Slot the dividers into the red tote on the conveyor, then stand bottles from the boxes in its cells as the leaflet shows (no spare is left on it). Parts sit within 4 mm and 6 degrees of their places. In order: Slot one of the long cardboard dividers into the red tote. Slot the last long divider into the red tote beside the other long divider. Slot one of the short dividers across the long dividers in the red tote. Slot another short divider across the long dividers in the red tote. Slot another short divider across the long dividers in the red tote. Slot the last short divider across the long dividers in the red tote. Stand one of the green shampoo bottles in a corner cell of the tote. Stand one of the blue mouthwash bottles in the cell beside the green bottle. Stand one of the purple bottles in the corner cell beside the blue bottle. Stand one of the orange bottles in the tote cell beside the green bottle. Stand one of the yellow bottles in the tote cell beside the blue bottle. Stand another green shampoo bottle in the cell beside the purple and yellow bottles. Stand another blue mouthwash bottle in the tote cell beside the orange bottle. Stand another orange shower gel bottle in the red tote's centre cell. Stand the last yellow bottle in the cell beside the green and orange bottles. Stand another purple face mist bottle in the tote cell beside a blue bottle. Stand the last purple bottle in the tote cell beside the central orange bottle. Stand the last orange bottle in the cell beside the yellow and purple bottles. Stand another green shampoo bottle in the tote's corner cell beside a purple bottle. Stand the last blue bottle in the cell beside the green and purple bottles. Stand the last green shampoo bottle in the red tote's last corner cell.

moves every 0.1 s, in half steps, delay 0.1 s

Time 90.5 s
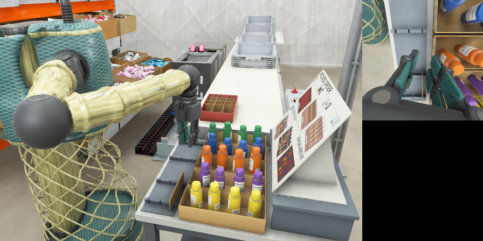C524 R504625476500600501586500449026e427563386

R469512398499472501500
R470514400499474501500
R473516408497480500500
R476518417499486499500
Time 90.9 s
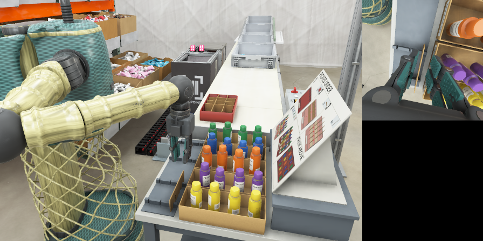C524 R498627454500600501595500468026e404568381

R479520431499492499500
R483522443499494501500
R489524458
R490526468
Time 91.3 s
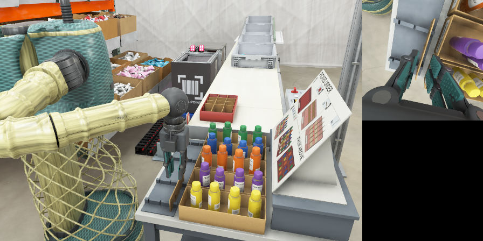C524 R494632439500600501597500474026e390572380

R493522482499500499500
R497516492
R500510497
hold
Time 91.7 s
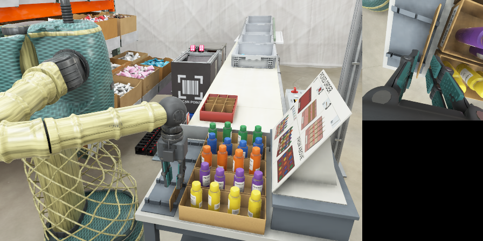C524 R493636435500600500597500474026e386573380

hold
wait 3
R500498503
R501498504
hold
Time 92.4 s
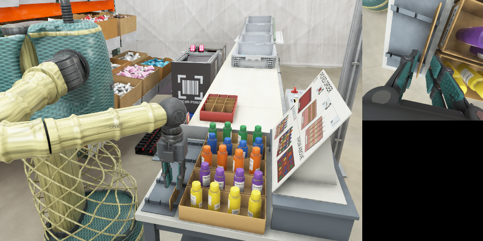C524 R493637435500600500597500474026e386573380

hold
hold
R499506501
R499514501
R500522500
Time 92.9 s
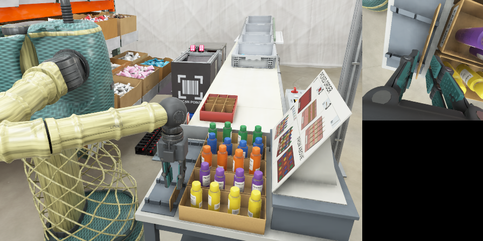C524 R493637435500600500597500474026e386573380

R501530501
R500532500
R500528500
R499520501
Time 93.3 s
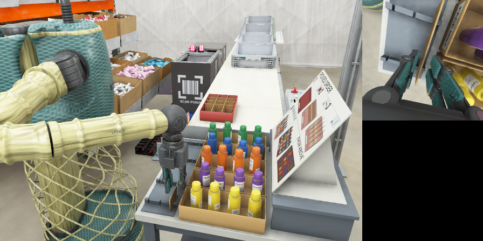C524 R493644435500600500597500474026e387573380

R499514501
hold
hold
R501498501500500500474
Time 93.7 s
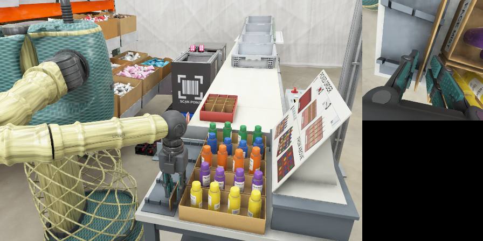C524 R493647435500600500597500474026e387573380

hold
hold
R499500501
hold
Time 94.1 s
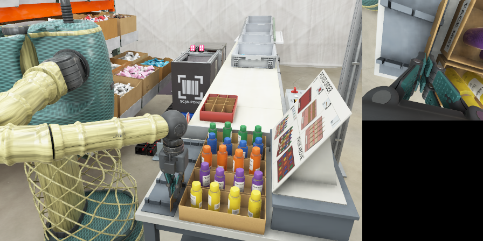C524 R493647435500600500597500474002e387573380

hold
R500486500
R500470500
R500450503
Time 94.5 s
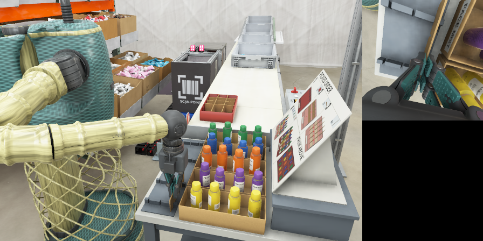C524 R493646435500600500597500474002e387573380

R500436503
R500430506
R503432511
R509438525499502501500
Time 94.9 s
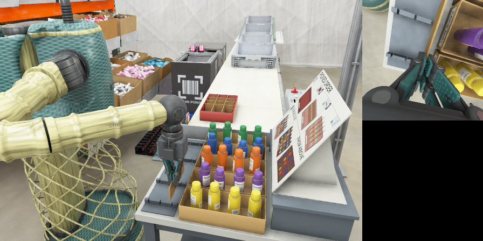C524 R493635435501600500597499474002e386573380

R513444544499506501500
R519452564500510500500
R523458579501514501500
R527468592501520501500
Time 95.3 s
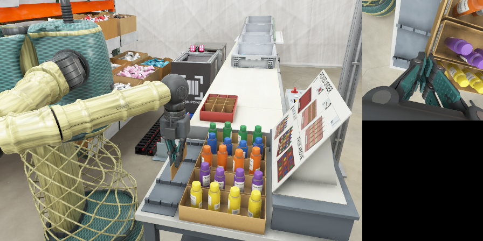C524 R495621444501600500595499470002e394570380

R530474600500526500500e595474510
R530480603500530500500e602478517
R531484605501530501500
R531488605503530500500
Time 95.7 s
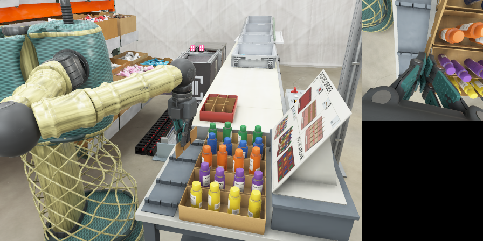C524 R501615465500600499588500453002e414564383

R530490606501532499500
R530492606501532499500
R531494605500530500500e606478543
R530498606500530500500
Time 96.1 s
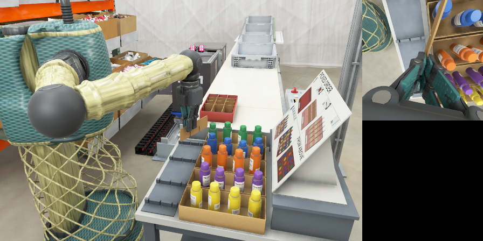C524 R507613488500600499575500433002e437557390

R531500605501530499500
R531500605501530499500
R530500606501532499500e595482566
R531502607501532499500e594486573
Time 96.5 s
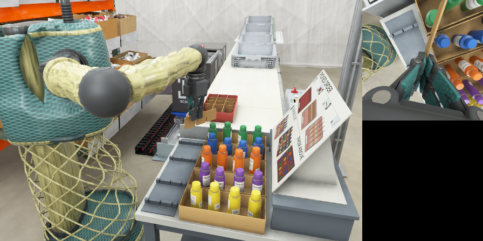C524 R513613508500600499560499420002e460552403

R531504605503530500500e587486575
R531504605501530499500e584484580
R531506605501530499500e578488580
R531506605501532499500e574490585
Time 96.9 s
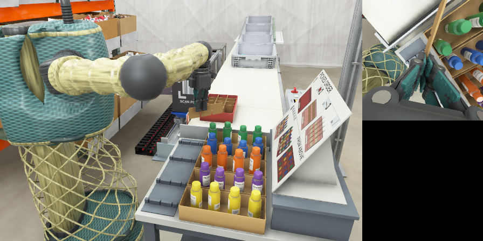C524 R520614534500600500537500407002e480548421

R531506605501532499500e570490589
R530506603501530499500e564494589
R530508603500530500500e561496595
R533510603500530500500e555494595
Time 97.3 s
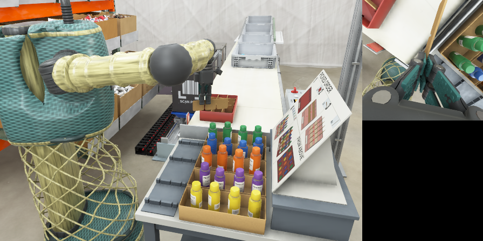C524 R526615556500600500514500401002e495546441

R533512603501530499500e550498595
R531514602501530499500e546504596
R531516602501530499500e541506597
R531520599500526497500e536508595
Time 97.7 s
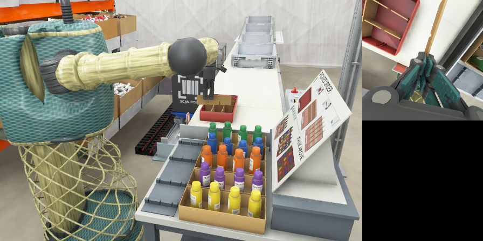C524 R532618579499600499491499400002e506546463

R530522595500520497500e531512593
R526526582501514499500e524514581
R521528566503508497500e517516562
R517528545e513520547
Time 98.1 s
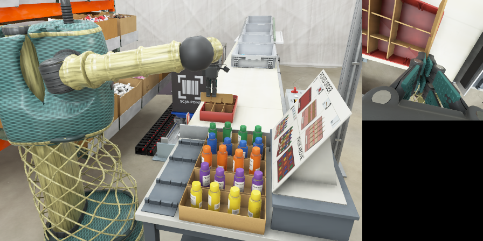C524 R537623600499600499476499403002e513548484

R513528530501502499500
R507524516
R503518506
R501508501
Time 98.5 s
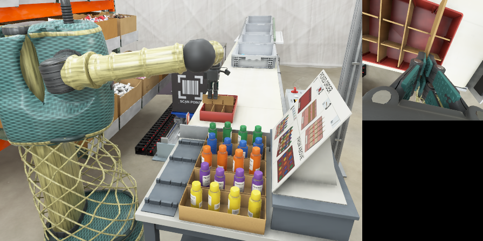C524 R540629607499600500473500404002e515552491

hold
R500500500
hold
hold
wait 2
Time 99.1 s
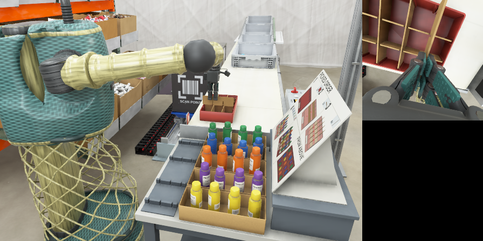C524 R540630608500600500474500404002e515552492

R499500499
hold
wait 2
R500512500
R500522500
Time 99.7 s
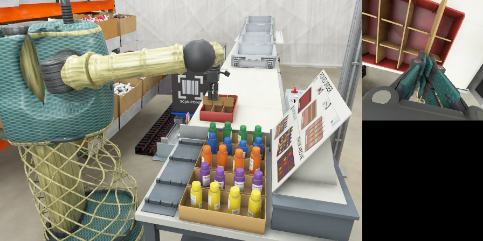C524 R540630607500600500474500404002e515552491

R500524500e503518503
R500522500e503518503
R500524500e501516499
R500530500e501516499
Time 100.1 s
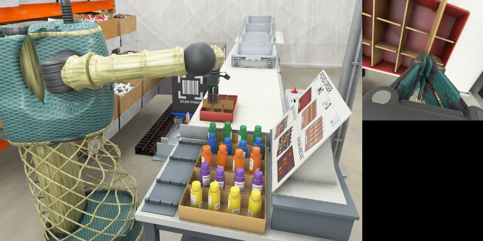C524 R540635607500600500474500404002e515555492

R499540499e503522503
R500546500e503526503
R500540500
R500526500
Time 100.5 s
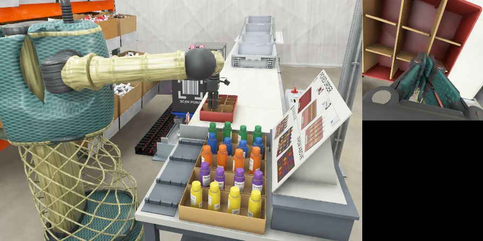C524 R540643607500600500474500403002e516560492

R500510500
hold
hold
R500500500500500500500
hold
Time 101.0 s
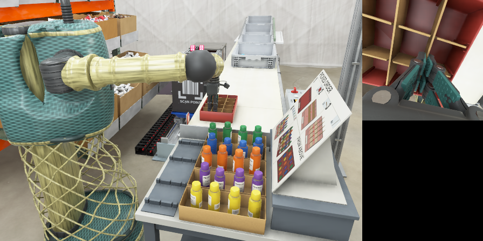C524 R540646607500600500474500403002e516561493

hold
hold
R500500500500500500520
hold
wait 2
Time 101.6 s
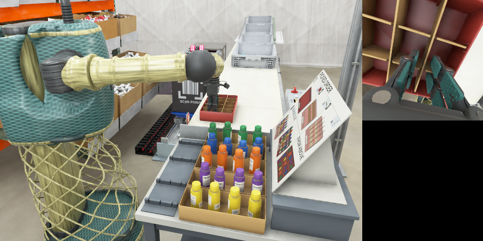C524 R540646607500600500474500403026e516561493

hold
R500486500
R500470500
R497450492e496474487
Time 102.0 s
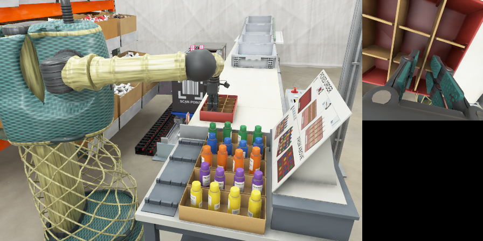C524 R540644607500600500474500403026e516560492

R496434482e493470476
R494430455e487464453
R491440429500500503516e480468427
R490454408e473474408
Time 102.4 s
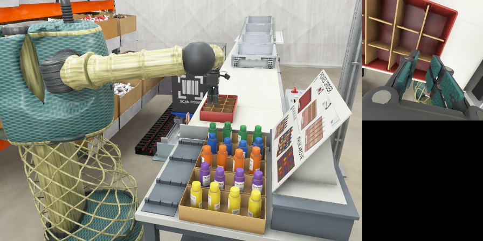C524 R539631600500600500474500403026e514553486

R488466395500500500500e467478403
R487478391e461484397
R487482391e457488398
R485488390e454496401
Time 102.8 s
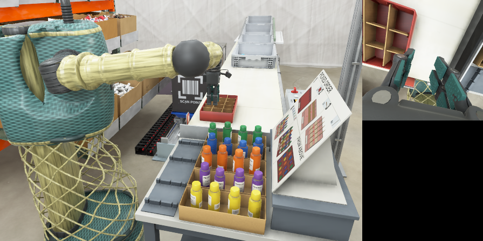C524 R537624578501600501474501403042e508548465

R487488388e449496401
R487488388e445496405
R485488390e440500407
R487490391e439502414
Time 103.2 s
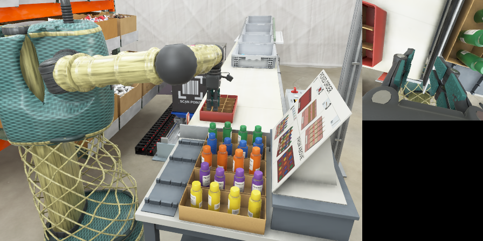C524 R535621554501600501474501403042e497547443

R487492394e436506417
R488494404e440506429
R490496419e447504442
R493500436e457504455
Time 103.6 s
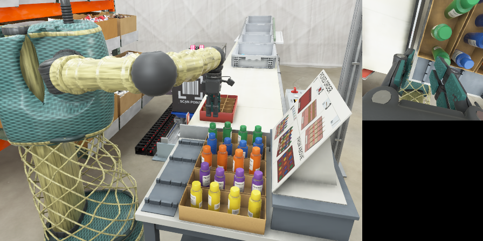C524 R533619534501600501474501403042e483548425

R494502449e467506468
R496504465e477506477
R497506480
R499504493
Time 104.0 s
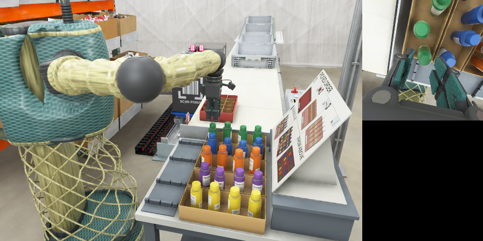C524 R532620522500600501474501403042e476550417

hold
R500500500
hold
hold
R501508501
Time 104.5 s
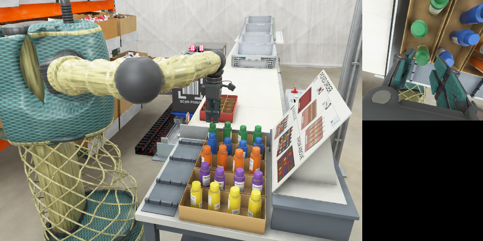C524 R531621521500600500474500403042e475550416

R500518503
R500530500
R500538500e506518503
R500534500e506520503
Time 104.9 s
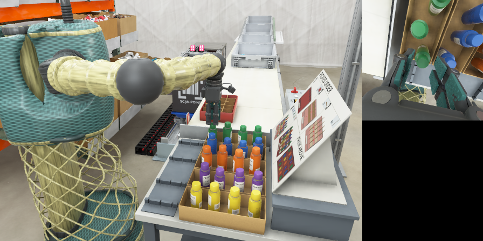C524 R532624521500600500474500403042e475551416

R499524501
R499510501
R499502501
hold
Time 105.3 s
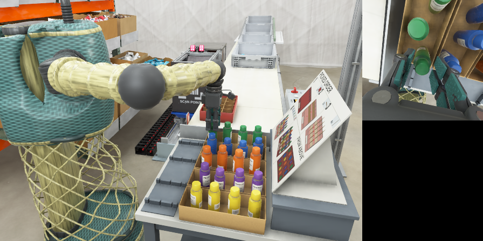C524 R532630521500600500474500403042e476554416

R500500500500500500460
R500500500500500500460
R500498500500500500460
hold
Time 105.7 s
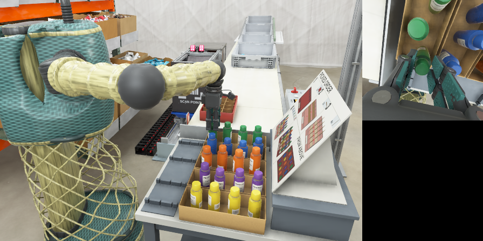C524 R532630521500600500474500403025e476554416

hold
hold
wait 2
R499484501
R499464501
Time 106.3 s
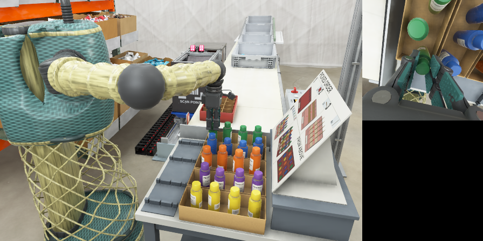C524 R532630521500600500474500403024e476554416

R499434501e493474499
R500416503e493472499
R501414501e494466503
R501424504e497468506
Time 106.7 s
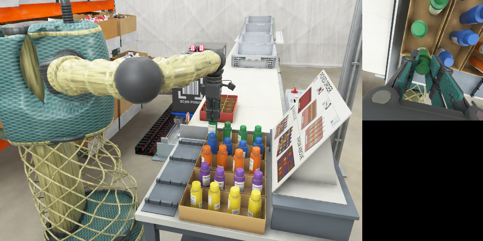C524 R532617521501600500474501403024e475549416

R506440523
R514454542
R524468569e548478554
R531478590e562480573
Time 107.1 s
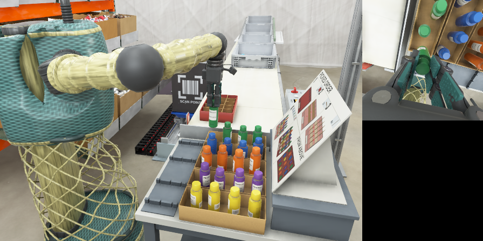C524 R533604526500600500474500403024e477542420

R533488600e567482583
R534492602e564486586
R534498602e560490585
R536502603e558494592
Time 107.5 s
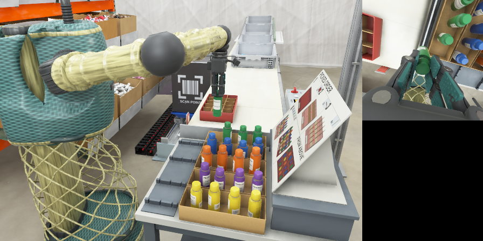C524 R540601546500600500474500403024e490538437

R536504603e554498593
R533506603e550500595
R534506602e547502597
R534510602e543504599
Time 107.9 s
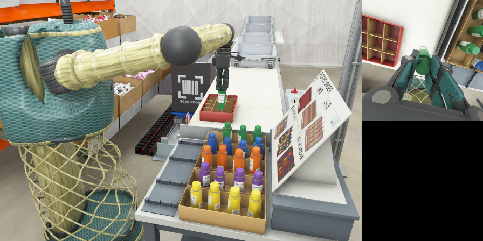C524 R546601566499600500474500403024e502537458

R534512602e537504599
R536510600e534508602
R536510600e529510599
R534510602e526512605
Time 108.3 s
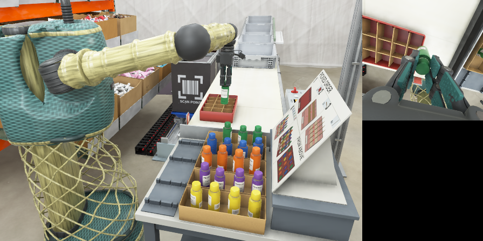C524 R554604591499600500474499403024e510538480

R534512602e520514605
R536512600e516514606
R536512600e512518607
R536510600e506518610
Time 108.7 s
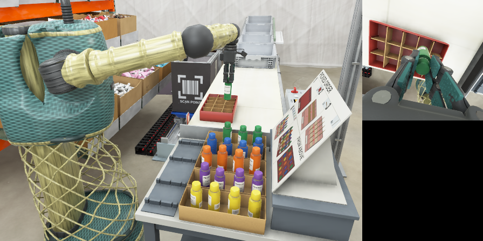C524 R561606613499600500474500403024e514541503

R533512597e502520612
R533512592e498520610
R529512582e493520598
R524514569e490518583
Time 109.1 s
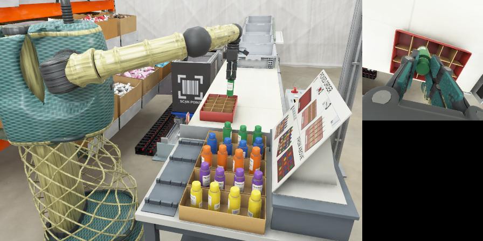C524 R568609635499600500474499403024e514546528

R520512551e492516568
R516512538e492514551
R510510524e494512531
R507508513
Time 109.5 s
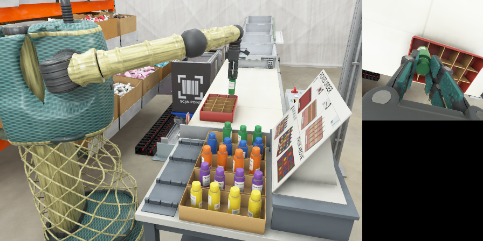C524 R572612647499600500474500403024e512550543

R503504506
hold
hold
hold
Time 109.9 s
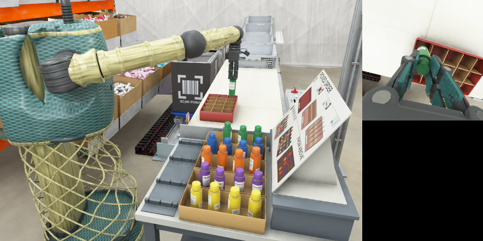C524 R573613649500600500474500403024e511551546

R501514499
R500530500
R500548500
R499556499e506534497
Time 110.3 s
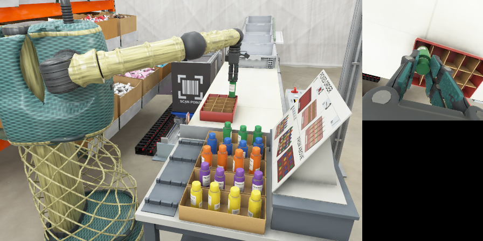C524 R573617649500600500474500403024e511552546

R499554499
R500544500
R500526500
R500512500500500500512
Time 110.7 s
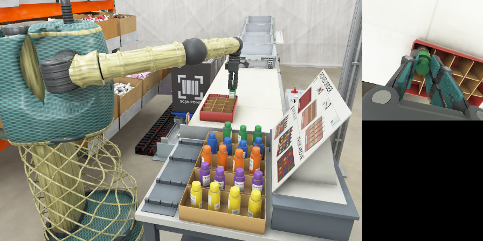C524 R573628649500600500474500403024e512558546

R500504500
hold
hold
hold
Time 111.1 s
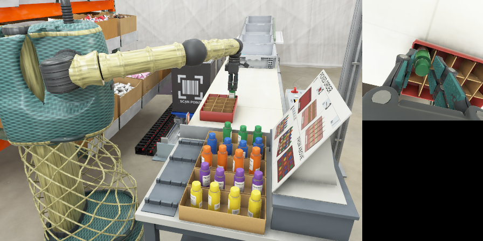C524 R573629649500600500474500403036e512559546

hold
R499482499
R499464499
R499448496e500474497
R497444492500500500506e500472489
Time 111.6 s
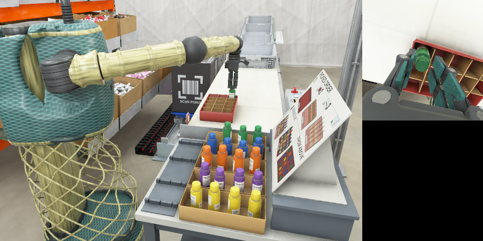C524 R573624649500600500474500403036e512557546

R490452470e507470462
R483462446e513470433
R476470419e514470401
R469480404e512474385
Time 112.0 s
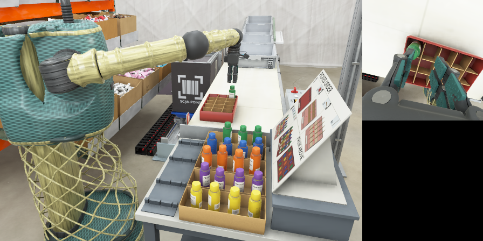C524 R570615641500600500474500403042e513550537

R467488397e508482381
R467494397e501482385
R466500395e497486390
R466500395e491490390
